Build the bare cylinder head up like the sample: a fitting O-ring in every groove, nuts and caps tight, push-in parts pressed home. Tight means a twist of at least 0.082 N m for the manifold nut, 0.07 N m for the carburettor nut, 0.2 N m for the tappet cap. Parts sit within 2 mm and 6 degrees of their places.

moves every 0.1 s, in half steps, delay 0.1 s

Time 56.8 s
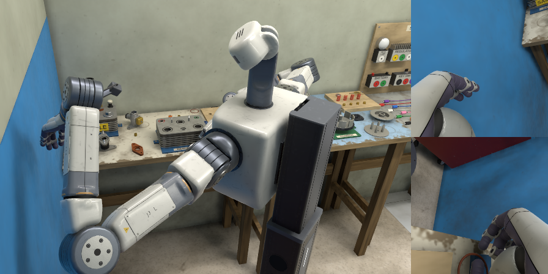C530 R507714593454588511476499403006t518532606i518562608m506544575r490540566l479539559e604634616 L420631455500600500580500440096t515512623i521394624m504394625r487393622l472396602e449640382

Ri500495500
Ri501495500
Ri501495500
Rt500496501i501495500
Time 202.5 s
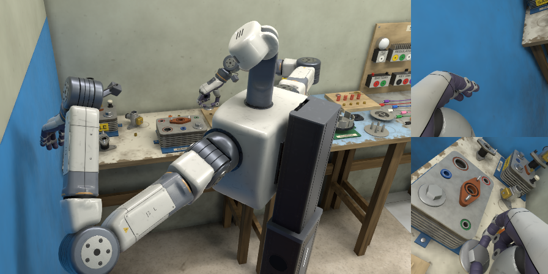C530 R505687633499600499403499475010t518529607i518563608m507545563r490543555l478542550e606632615 L420631455500600500580500440096t515512623i521394624m504394625r487393622l472396602e449641382

R414478424499500504500e445486523
R416476425
R416478425
R414480424500498502500
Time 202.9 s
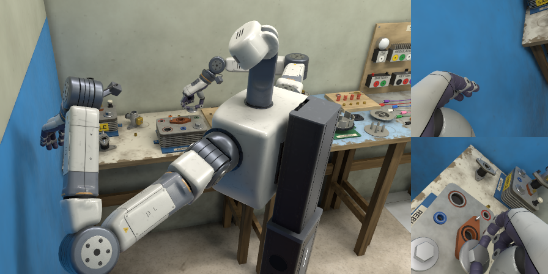C530 R486682616498600499403498475010t518529607i518563608m507545563r490543555l478542550e591630620 L420630455500600500580500440096t515512623i521394624m504394625r487393622l472396602e449641382

R412488422e414488518
R418500425e414488514
R432522437498500502500e423498509
R449542453e440508504
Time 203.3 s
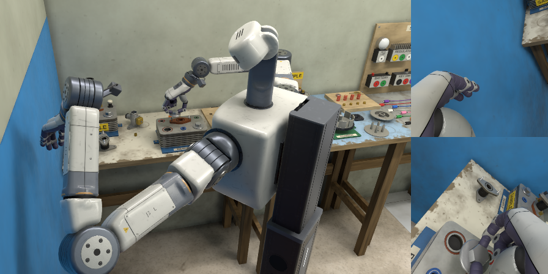C530 R471681602497600499403497474010t518529607i518563608m507545563r490543555l478542550e578628623 L420631454500600500580500440096t515512623i521394624m504394625r487393622l472396602e449640382

R470552475500500502500e463512502
R486546487
R496530497
R500518498
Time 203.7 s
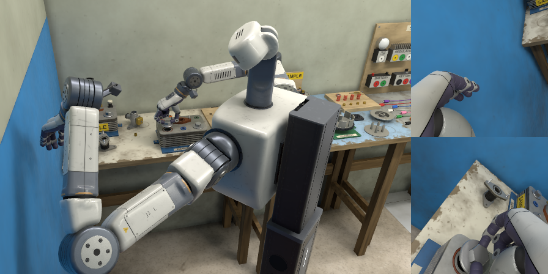C530 R465690597496600498404496474010t518529607i518563608m507545563r490543555l478542550e569630624 L420631455500600500580500440096t515512623i521394624m504394625r487393622l472396602e449641382

R502510500
hold
hold
hold
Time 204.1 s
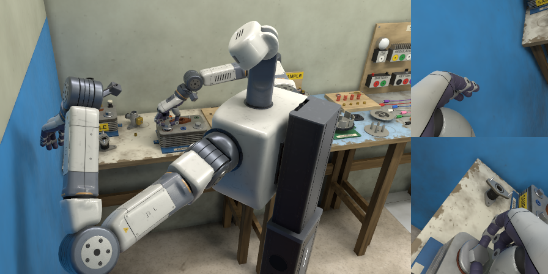C530 R465692597496600499404496474010t518529607i518563608m507545563r490543555l478542550e569631624 L420631455500600500580500440096t515512623i521394624m504394625r487393622l472396602e449641382

hold
R500502502500498500500
R500504502
R500506502
R500506500
R500508500
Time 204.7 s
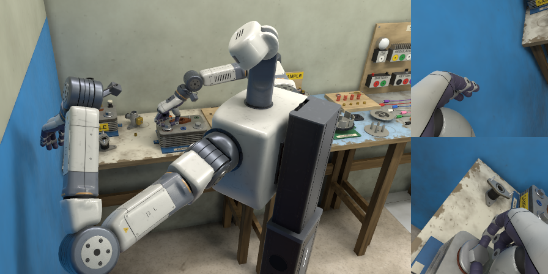C530 R465693598496600498404496473010t518529607i518563608m507545563r490543555l478542550e569632624 L420631455500600500580500440096t515512623i521394624m504394625r487393622l472396602e449641382

R500508500
hold
hold
hold
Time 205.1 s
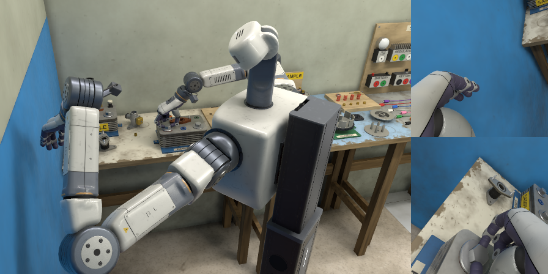C530 R465694597496600499404496473010t518529607i518563608m507545563r490543555l478542550e569632624 L420631455500600500580500440096t515512623i521394624m504394625r487393622l472396602e449641382

Rt499503499i500495498
Rt501500500i500499500
Rt500498500i500502500
Rt500495501i500504500
Rt499495500i500505499
Rm500500501
Rt500500499m500499504r500498502l500500502
